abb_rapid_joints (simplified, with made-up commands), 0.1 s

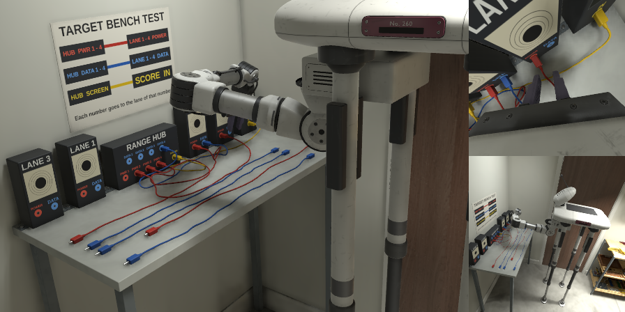R joints -21 101 93 104 -76 -72 -65, 764 -289 930, 42 -16 -89, -36 -93 0, 25. Torso joints 611. Base. Camera -333 999 1450, 61 -71 -35, -77 -63 -7
MoveAbsJ [-21.4,101.0,93.1,103.5,-75.6,-72.2,-65.3], v10, fine, tool0;
g_MoveTo 24.9;
Set_torso [610.8];
Set_base [0.0,0.0,0.0];

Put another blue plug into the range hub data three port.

MoveAbsJ [-23.8,100.5,91.1,107.4,-77.7,-70.6,-56.5], v200, fine, tool0;
Set_base [0.1,0.0,0.0];
